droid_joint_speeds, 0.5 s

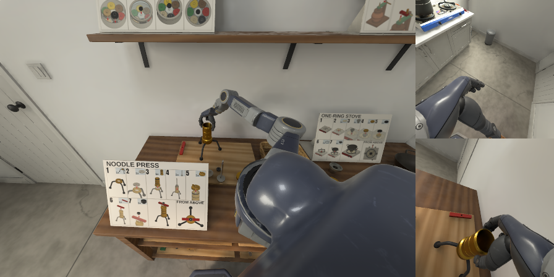R joints 73 84 -83 54 99 -60 -31, 551 -548 208, -1 0 -100, 99 13 -1, 56, tips 15 11 124, 24 82 125, 6 82 125, -10 41 63, -21 39 57. L joints 99 86 -41 109 82 -106 107, 366 458 433, 61 -37 -70, -10 -91 40, 96, tips 15 12 123, 21 -106 124, 4 -106 125, -13 -107 122, -28 -104 102. Torso joints 594. Base. Head -47 40. Camera 90 -62 685, 52 -56 -65, -73 -69 0

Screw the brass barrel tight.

[-0.24, -0.01, 0.21, -0.54, 0.23, -0.46, -0.95, 0.42, 0.000, 0.000, 0.000, 0.000, 0.000, 0.000, 0.000, 0.000, 0.000, 0.000, -0.001, 0.005, -0.001, -0.001, 0.003, 0.00, 0.00, 0.00, 0.00, 0.00, 0.00, 0.00, 0.00, 0.000, 0.000, 0.000, 0.000, 0.000, 0.000, 0.000, 0.000, 0.000, 0.000, 0.000, 0.000, 0.000, 0.000, 0.000, 0.000, 0.000, 0.000, 0.000, 0.00, 0.00]
